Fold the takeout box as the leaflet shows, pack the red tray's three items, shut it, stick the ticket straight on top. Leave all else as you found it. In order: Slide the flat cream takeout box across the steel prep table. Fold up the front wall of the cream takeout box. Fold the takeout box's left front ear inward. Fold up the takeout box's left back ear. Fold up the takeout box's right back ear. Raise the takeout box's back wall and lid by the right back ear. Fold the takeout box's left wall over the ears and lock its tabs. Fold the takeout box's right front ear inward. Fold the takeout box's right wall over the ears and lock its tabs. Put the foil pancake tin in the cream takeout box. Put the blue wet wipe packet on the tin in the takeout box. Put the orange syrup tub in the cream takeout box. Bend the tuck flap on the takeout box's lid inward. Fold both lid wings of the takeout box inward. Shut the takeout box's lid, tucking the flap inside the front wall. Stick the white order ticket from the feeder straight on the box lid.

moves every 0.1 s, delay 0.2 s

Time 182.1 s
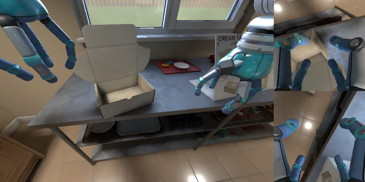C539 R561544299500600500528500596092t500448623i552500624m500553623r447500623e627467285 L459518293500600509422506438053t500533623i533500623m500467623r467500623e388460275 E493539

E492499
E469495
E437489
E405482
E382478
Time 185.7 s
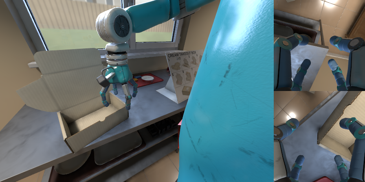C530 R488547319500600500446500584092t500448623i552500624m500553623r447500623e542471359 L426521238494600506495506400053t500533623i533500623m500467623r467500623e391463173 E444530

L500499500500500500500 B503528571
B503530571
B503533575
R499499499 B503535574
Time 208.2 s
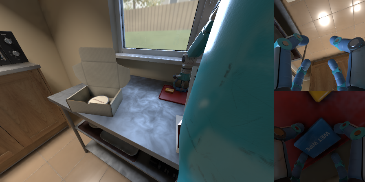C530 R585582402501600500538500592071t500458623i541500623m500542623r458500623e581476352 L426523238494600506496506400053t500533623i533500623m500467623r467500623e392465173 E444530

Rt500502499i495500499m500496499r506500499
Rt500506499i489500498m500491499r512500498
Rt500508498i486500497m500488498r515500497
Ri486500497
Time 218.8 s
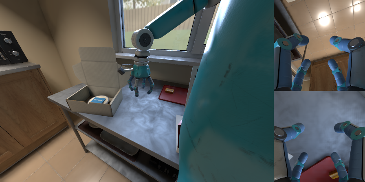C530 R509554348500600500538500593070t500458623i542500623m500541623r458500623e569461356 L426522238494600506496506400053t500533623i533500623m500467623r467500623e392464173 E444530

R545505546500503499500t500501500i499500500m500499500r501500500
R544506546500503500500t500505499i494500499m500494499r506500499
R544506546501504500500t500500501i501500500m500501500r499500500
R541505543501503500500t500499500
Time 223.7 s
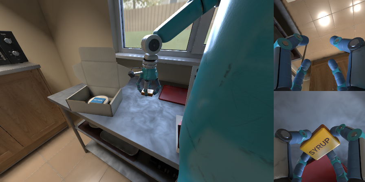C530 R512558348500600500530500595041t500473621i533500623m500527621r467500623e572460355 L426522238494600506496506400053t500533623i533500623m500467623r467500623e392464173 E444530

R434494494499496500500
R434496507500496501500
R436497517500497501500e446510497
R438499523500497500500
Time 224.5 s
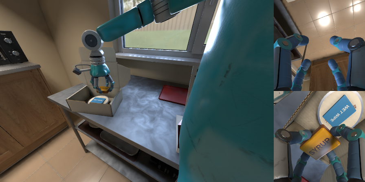C530 R457555353501600499518501598041t500473621i533500623m500527621r467500623e526473356 L426522238494600506496506400053t500533623i533500623m500467623r467500623e392464173 E444530

R487520506
R495527503
R499529502
R501525500
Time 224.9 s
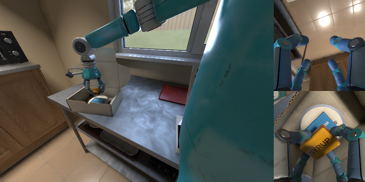C530 R446562357500600499517501599041t500473621i533500623m500527621r467500623e513480351 L426522238494600506496506400053t500533623i533500623m500467623r467500623e392464173 E444530

R501518500t500501500i490500498m500495499r509500498
R502509500i497500500m500498500r503500500
Rt500499500i501500500m500501500r499500500
Rt500498500i502500500m500502500r498500500
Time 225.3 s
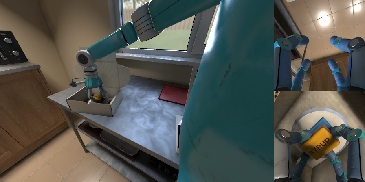C530 R446573358500600499517501599041t500472621i534500623m500527621r467500623e511488348 L426522238494600506496506400053t500533623i533500623m500467623r467500623e392464173 E444530

Rt500496500i503500500m500503500r497500500
Rt500496500i504500500m500504500r496500500
Rt500490501i507500500m500511501r493500500
Rt500490501i505500500m500511501
Rt500492501m500509501r496500500
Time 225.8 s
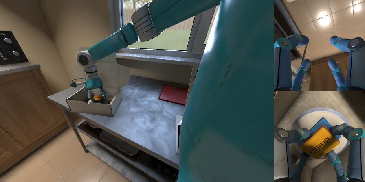C530 R446573358500600500517500599048t500469622i537500623m500530622r463500623e511488348 L426522238494600506496506400053t500533623i533500623m500467623r467500623e392464173 E444530

Rt500496501
Ri501500500
Rt500499500
Rm500501500
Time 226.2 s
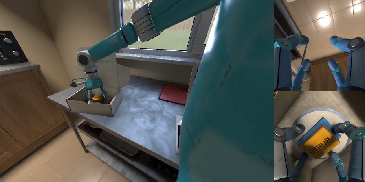C530 R446573358500600500517500599069t500458623i542500623m500541623r458500623e511488348 L426522238494600506496506400053t500533623i533500623m500467623r467500623e392464173 E444530

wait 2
R500486499t500503500i496500500m500496500r504500500e500489503
R500473499t500507500i490500499m500490499r510500499
R501465498t500501500i499500500m500499500r501500500
R502463496500498500500t500505499i494500499m500494499r506500499
R504467489501490500500t500501500i501500500m500501500r500500501
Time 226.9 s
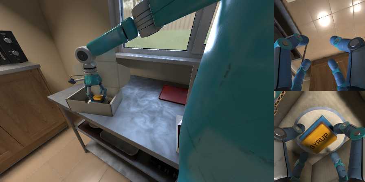C530 R446567358500600500517500599064t500461623i539500623m500538623r461500623e511483350 L426522238494600506496506400053t500533623i533500623m500467623r467500623e392464173 E444530

R506473481501481500500t500500501
R507478475501475500500t500500501i501500501m500501501
R508482471501471499500i499500500r501500499e506486503
R509483469501470499500i499500500r501500499e505485502
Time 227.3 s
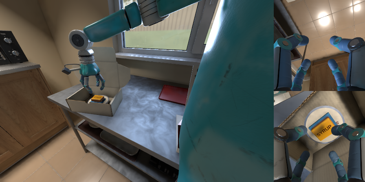C530 R447554353500600501502499600059t500463623i536500623m500536622r464500623e515475353 L426522238494600506496506400053t500533623i533500623m500467623r467500623e392464173 E444530

R509483468501470500500t500501500m500499500r502500500e505487502
R509483469501470500500r500500501e503488501
R510485468501470499500t500501500i499500500m500499500r501500500
R509482469501470500500m500499500r500500499
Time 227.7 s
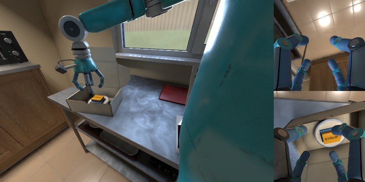C530 R451546340499600502458498591059t500464623i536500623m500536623r465500623e518469354 L426522238494600506496506400053t500533623i533500623m500467623r467500623e392464173 E444530

R509483469501470500500t500501500m500499500r502500500
R509483469501470500500i499500500m500499500r500500501
R509483468501470500500t500501500m500499500r501500500
R509483468502470500500m500499500
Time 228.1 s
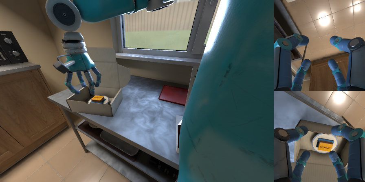C530 R455540326498600504422497562058t500465623i535500623m500536623r465500623e518465354 L426523238494600506496505400053t500533623i533500623m500467623r467500623e392465173 E444530

R509483469502470500500t500501500m500499500r502500500e492488495
R510484469501470499500i499500500m500499500r500500501e492488495
R510484468501470499500t500501500m500499500r501500500e490490494
R509483468501470500500i499500500r500500499
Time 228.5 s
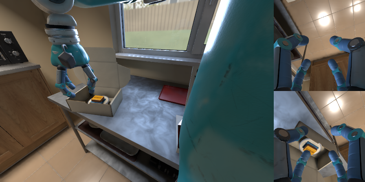C530 R459533313496600505402495520056t500466623i535500623m500535623r466500623e516460352 L426522238494600506496506400053t500533623i533500623m500467623r467500623e392465173 E444530

R509483470501470500500
R508486474501474499500
R506489480501481500500
R503493488500490500500r500500501
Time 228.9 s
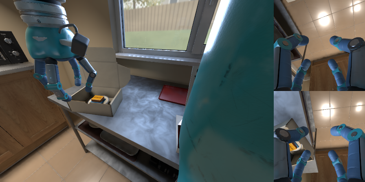C530 R463526299495600504404496474054t500466623i534500623m500534623r467500623e512456350 L426522238494600506496506400053t500533623i533500623m500467623r467500623e392465173 E444530

hold
hold
R501499500500500500500
hold
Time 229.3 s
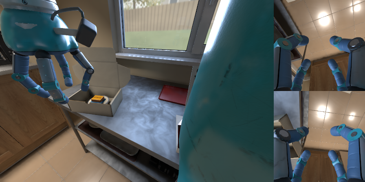C530 R464523294495600504410497457054t500466623i534500623m500534623r467500623e509455348 L426522238494600506496506400053t500533623i533500623m500467623r467500623e392465173 E444530

B505500505
B514500512
B524501523
L498500500 B534501532
B542502539
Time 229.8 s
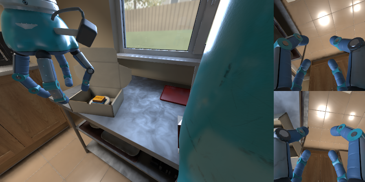C530 R464523294494600504410497457054t500466623i534500623m500534623r467500623e508455348 L426522238494600506496506400053t500533623i533500623m500467623r467500623e391465173 E444530

B550503545
R499499500 B557505548
B562506548
B565507548
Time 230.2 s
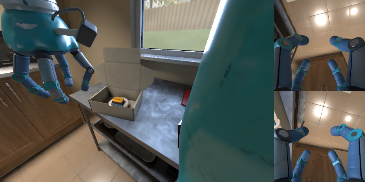C530 R464523294494600504410497457054t500466623i534500623m500534623r467500623e509455348 L426522237494600506496506400053t500533623i533500623m500467623r467500623e391465173 E444530

B566508544
B566509540
B565510536
B562511532
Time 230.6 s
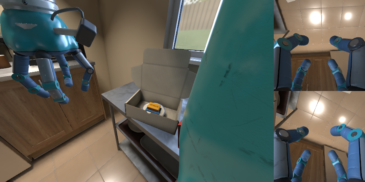C530 R464523294494600504410497457054t500466623i534500623m500534623r467500623e509455348 L426522237494600506496506400053t500533623i533500623m500467623r467500623e391465172 E444530

B557512527
B552513521
B545513514
R502498499 B537514507
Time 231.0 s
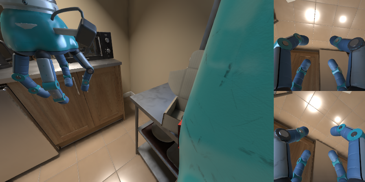C530 R464523294495600504410497457054t500466623i534500623m500534623r467500623e509455348 L426523237494600506496505400053t500533623i533500623m500467623r467500623e392464172 E444530

B529515500
L503498499 B520516491
hold
B505517477
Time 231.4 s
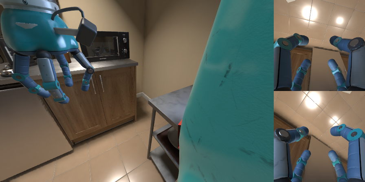C530 R464523294495600504410497457054t500466623i534500623m500534623r467500623e510455348 L426523237495600506496505400053t500533623i533500623m500467623r467500623e392464172 E444530

B503515485
B503515485
B503514480
B503514473
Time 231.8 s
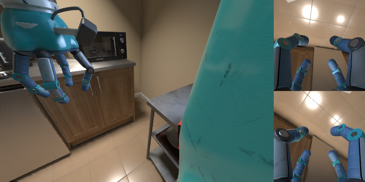C530 R464523294494600504410497457054t500466623i534500623m500534623r467500623e509455348 L426522238494600506496506400053t500533623i533500623m500467623r467500623e392465173 E444530

B503513468
B503511464
R500499500 B503510458
B503509452
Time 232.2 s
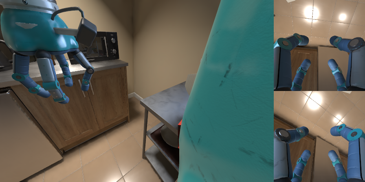C530 R464523294494600504410497457054t500466623i534500623m500534623r467500623e509455348 L426522238494600506496506400053t500533623i533500623m500467623r467500623e392465173 E444530

B503508447
R501499500 B503506443
L500499501 B503504439
B503502433
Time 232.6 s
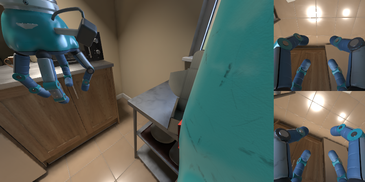C530 R464523294495600504410497457054t500466623i534500623m500534623r467500623e509455348 L426522238494600506496506400053t500533623i533500623m500467623r467500623e392465173 E444530

B503500429
B502498426
B502496424
R501499500 B502493422
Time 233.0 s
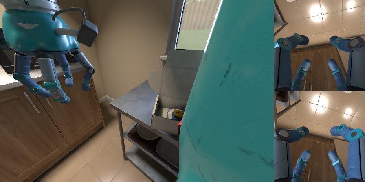C530 R464523294494600504410497457054t500466623i534500623m500534623r467500623e509455348 L426522238494600506496506400053t500533623i533500623m500467623r467500623e392465173 E444530

B502491421
R500499501 B501489420
B501486421
B501483421
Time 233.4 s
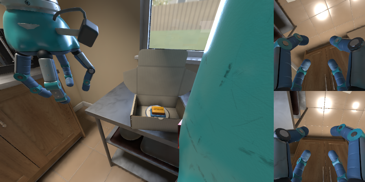C530 R464523294494600504410497457054t500466623i534500623m500534623r467500623e510455348 L426523238494600506496506400053t500533623i533500623m500467623r467500623e392465173 E444530

L500499501 B501480420
B502477419
B504474417
L501499501 B505472423
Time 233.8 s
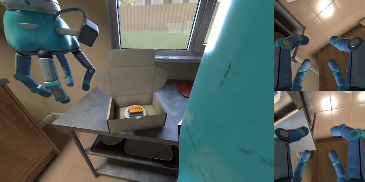C530 R464523294495600504410497457054t500466623i534500623m500534623r467500623e510455348 L426523238494600506496506400053t500533623i533500623m500467623r467500623e392465173 E444530

B505469434
B504466440
B503464443
B503461445
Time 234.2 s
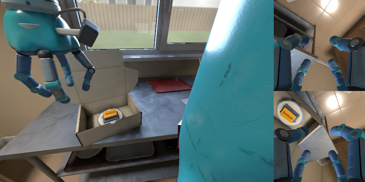C530 R464523294495600504410497457054t500466623i534500623m500534623r467500623e510455348 L426523238494600506496505400053t500533623i533500623m500467623r467500623e392465173 E444530

B503459444
B503457450
B502454459
B501452465
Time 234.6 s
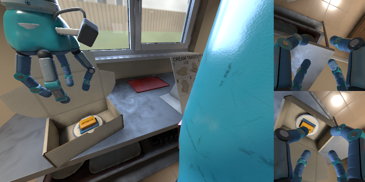C530 R464523294494600504410497457054t500466623i534500623m500534623r467500623e510455349 L426522238494600506496506400053t500533623i533500623m500467623r467500623e392465173 E444530

B501450470
B500448472
L500499500 B500446478
B500445481
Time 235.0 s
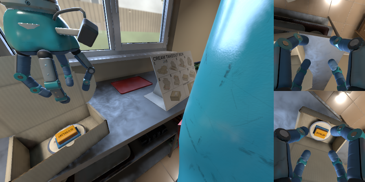C530 R464523294494600504410497457054t500466623i534500623m500534623r467500623e510455349 L426523238494600506496506400053t500533623i533500623m500467623r467500623e392465173 E444530

B499443487
B498442496
B498441494
L502498498 B497441490
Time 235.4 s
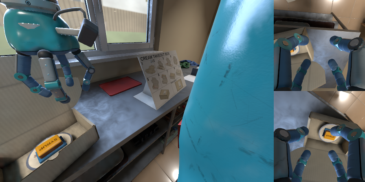C530 R464523294494600504410497457054t500466623i534500623m500534623r467500623e510455348 L426523238494600506496505400053t500533623i533500623m500467623r467500623e392465173 E444530

B497440501
hold
hold
hold
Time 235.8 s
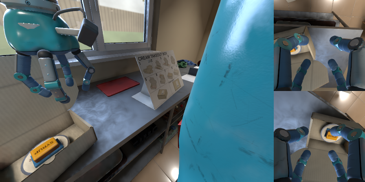C530 R464523294495600504410497457054t500466623i534500623m500534623r467500623e510455348 L426522238494600506496505400053t500533623i533500623m500467623r467500623e392465173 E444530

hold
R500499500
hold
hold
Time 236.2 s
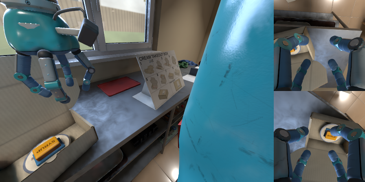C530 R464523294494600504410497457054t500466623i534500623m500534623r467500623e510455348 L426522238494600506496506400053t500533623i533500623m500467623r467500623e392465173 E444530

hold
B500500500 E502500
E517500
E545500
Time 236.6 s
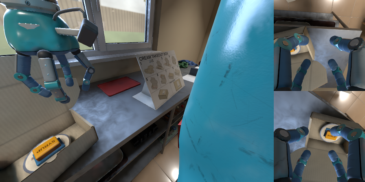C530 R464523294495600504410497457054t500466623i534500623m500534623r467500623e510455348 L426522238494600506496506400053t500533623i533500623m500467623r467500623e392465173 E444530

R502499502500501500500 L500499503500501500500 E579501
E609502
R502498498 L502498498500500500500 E629502
R498499499500499500500 L499499498500499500500 E635503
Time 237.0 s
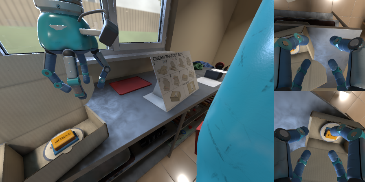C530 R475523299495600505404497472054t500467623i534500623m500534623r467500623e529455345 L429523250496600507479505402053t500533623i533500623m500467623r467500623e385465191 E453530

E627502
E606502
E573501
hold
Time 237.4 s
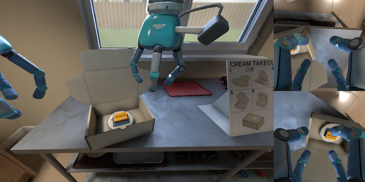C531 R517523302499600507404497527054t500467623i534500623m500534623r467500623e588455312 L451522286500600508431506428053t500533623i533500623m500467623r467500623e383464259 E485531

L500499499
hold
hold
hold
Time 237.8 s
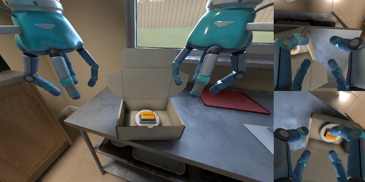C531 R535523296500600507414497550054t500467623i534500623m500534623r467500623e606455289 L467522296502600508415506448053t500533623i533500623m500467623r467500623e394464288 E500531

hold
hold
R496493507501501500500t500501500i499500500m500499500 L499500509503508496500
R493485517502502500500i499500500r501500500 L498501519507516492500i499500500m500501500r501500500
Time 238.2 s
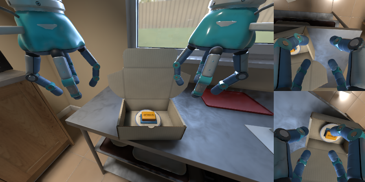C531 R536523296500600507414497551054t500467623i534500623m500534623r467500623e606455288 L468522296502600508415506448053t500533623i533500623m500467623r467500623e395464288 E500531

R489477527504503501500 L496502525508521490500
R487472534505504501500t500501500 L497502528509524489500t500499500
R486469539505504501500i498500500m500499500r501500500 L498502530510525488500
R485469541506505501500t500502500m500498500r502500500 L497503531510526488500i499500500m500501500
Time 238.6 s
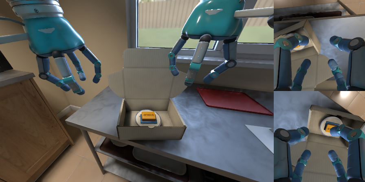C531 R533518303500600510415495553052t500467623i533500623m500533623r467500623e604452289 L467523304514598515407518467052t500533623i533500623m500467623r467500623e389466285 E500531

R485471542507506501500t500504499i495500499m500494499r506500498 L497503530510526488500
R487476541508507501500t500502500i498500500m500497500r502500500 L497503530511525488500t500499500
R491485536510508502500t500504499i495500499m500495499r505500499e485493503 L497503531511525488500r501500500
R495495529510508502500t500502500i498500500m500498500r501500500 L498503531510526488500i499500500m500501500
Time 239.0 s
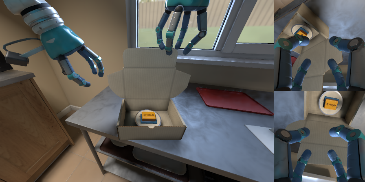C531 R526505322500598518420489559048t500470623i531500623m500531623r470500623e595448291 L467524318537591519407537508050t500532623i532500623m500468623r468500623e380472279 E500531

R497504521508507502500t500503499i496500499m500496499r504500499 L498502530510526488500
R499510515506505501500t500502501i499500501m500498501r502500501 L498503530511525489500t500499500
R500514511t500501500i498500500m500498500r502500500 L498503527510523490500r501500500
R500515507t500505499i493500498m500492498r508500498 L499502522508520491500
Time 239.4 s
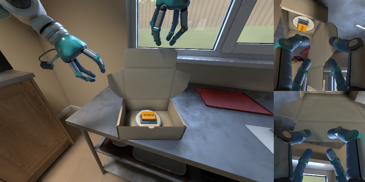C531 R523502336500595531427479565041t500473623i527500622m500527622r473500622e590447292 L466525332560579514426548547049t500531623i531500623m500469623r469500623e379480277 E500531

R500515506t500504500i496500500m500497500r503500500 L500500512505512494500
R500514505t500502500i499500500m500498500r502500500 L500499503
R500508502t500504498i494500498m500494498r506500498
Rt500504501i497500501m500497501r503500501
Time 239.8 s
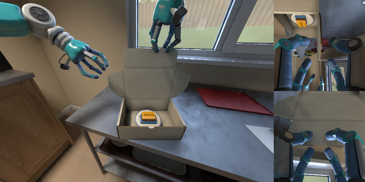C531 R523509340501594534429477566031t500477622i523500622m500522622r478500622e589451294 L465527342572569505448549570048t500530623i531500623m500469623r469500623e385488280 E500531

Rt500503501
Rt500502502i499500502m500499502r501500502
Rt500505500i497500500m500496500r504500500
Rt500505500i495500500m500495500r505500500
